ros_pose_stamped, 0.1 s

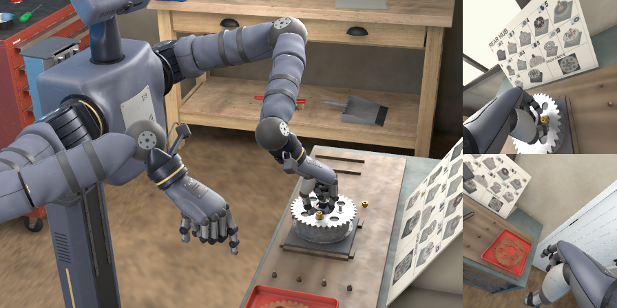R 460 -323 1102, 0 0 -100, 100 0 0, 56, tips 15 -1 125, 15 95 126, 6 44 74, -10 40 65, -22 39 59. L 551 39 973, 0 0 -100, -85 -53 0, 10, tips 15 -29 124, 15 -65 125, 6 -43 74, -10 -40 66, -22 -39 59. Base. Camera 939 -1207 1826, -38 79 -48, 91 42 -4
right_pose: {position: {x: 0.4595, y: -0.3234, z: 1.1020}, orientation: {x: 0.708, y: 0.707, z: 0.001, w: 0.001}}
right_gripper: {position: 0.0559}
right_thumb: {thumb_x: 0.0152, thumb_y: -0.0014, thumb_z: 0.1246}
right_index: {index_x: 0.0147, index_y: 0.0952, index_z: 0.1256}
right_middle: {middle_x: 0.0063, middle_y: 0.0439, middle_z: 0.0738}
right_ring: {ring_x: -0.0099, ring_y: 0.0398, ring_z: 0.0655}
right_little: {little_x: -0.0217, little_y: 0.0387, little_z: 0.0591}
left_pose: {position: {x: 0.5507, y: 0.0393, z: 0.9728}, orientation: {x: 0.874, y: -0.486, z: 0.002, w: 0.001}}
left_gripper: {position: 0.0104}
left_thumb: {thumb_x: 0.0148, thumb_y: -0.0287, thumb_z: 0.1241}
left_index: {index_x: 0.0152, index_y: -0.0651, index_z: 0.1254}
left_middle: {middle_x: 0.0063, middle_y: -0.0431, middle_z: 0.0738}
left_ring: {ring_x: -0.0102, ring_y: -0.0403, ring_z: 0.0660}
left_little: {little_x: -0.0216, little_y: -0.0393, little_z: 0.0594}
base: {forward: 0.0000, left: 0.0000, turn_left: 0.000}

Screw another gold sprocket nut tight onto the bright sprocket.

right_pose: {position: {x: 0.4596, y: -0.3233, z: 1.1020}, orientation: {x: 0.708, y: 0.707, z: 0.001, w: 0.001}}
right_gripper: {position: 0.0562}
right_index: {index_x: 0.0148, index_y: 0.0956, index_z: 0.1256}
right_middle: {middle_x: 0.0064, middle_y: 0.0436, middle_z: 0.0731}
right_ring: {ring_x: -0.0099, ring_y: 0.0399, ring_z: 0.0656}
right_little: {little_x: -0.0212, little_y: 0.0384, little_z: 0.0586}
left_pose: {position: {x: 0.5508, y: 0.0396, z: 0.9681}, orientation: {x: 0.874, y: -0.486, z: 0.002, w: 0.001}}
left_gripper: {position: 0.0047}
left_thumb: {thumb_x: 0.0148, thumb_y: -0.0327, thumb_z: 0.1241}
left_index: {index_x: 0.0152, index_y: -0.0601, index_z: 0.1254}
left_middle: {middle_x: 0.0062, middle_y: -0.0432, middle_z: 0.0741}
left_ring: {ring_x: -0.0102, ring_y: -0.0403, ring_z: 0.0657}
left_little: {little_x: -0.0214, little_y: -0.0394, little_z: 0.0594}
